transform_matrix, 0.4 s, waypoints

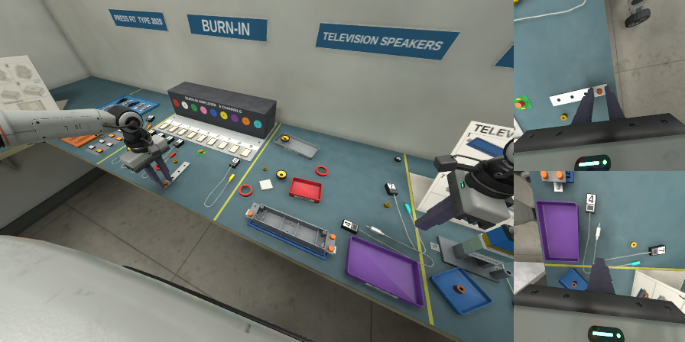R 470 -330 102, 1 0 -100, 97 -23 1, 0. L 425 478 27, 0 0 -100, -98 17 0, 26. Base. Camera 146 24 528, 64 21 -74, 31 -95 0
right matrix: 0.234 0.972 0.005 0.470 0.972 -0.234 0.000 -0.330 0.001 0.005 -1.000 0.102; gripper: 0.000
left matrix: -0.173 -0.985 -0.004 0.425 -0.985 0.173 0.001 0.478 0.000 0.005 -1.000 0.027; gripper: 0.026
base: 0.000 0.000 0.000

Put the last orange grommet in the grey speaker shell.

right matrix: 0.234 0.972 0.005 0.469 0.972 -0.234 0.000 -0.330 0.002 0.005 -1.000 0.102
left matrix: -0.173 -0.985 -0.001 0.424 -0.985 0.173 0.001 0.478 -0.001 0.001 -1.000 0.025; gripper: 0.008
